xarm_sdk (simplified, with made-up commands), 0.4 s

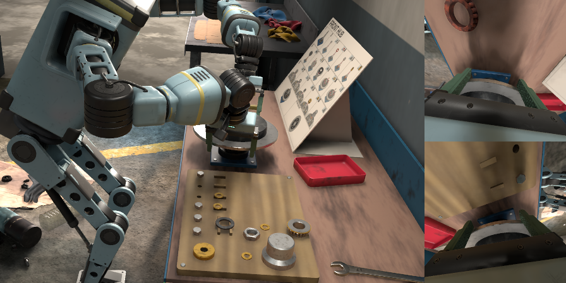R 448 -333 66, 5 34 -94, -99 16 1, 101. L 485 -94 63, -6 -34 -94, 99 -15 -1, 101. Base. Camera 346 -1474 654, 4 89 -45, 100 -1 7
right.set_servo_cartesian([448.4, -333.4, 65.8, 179.7, 20.2, -99.1])
right.set_gripper_position(781)
left.set_servo_cartesian([485.5, -94.1, 63.1, -179.4, 20.5, 81.5])
left.set_gripper_position(777)
base.move(0.0, 0.0, 0.0)

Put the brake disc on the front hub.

right.set_servo_cartesian([448.7, -325.5, 59.0, 180.0, 21.9, -98.6])
right.set_gripper_position(776)
left.set_servo_cartesian([482.6, -102.3, 58.1, -180.0, 22.4, 81.1])
left.set_gripper_position(773)
base.move(0.0, -0.1, 0.0)
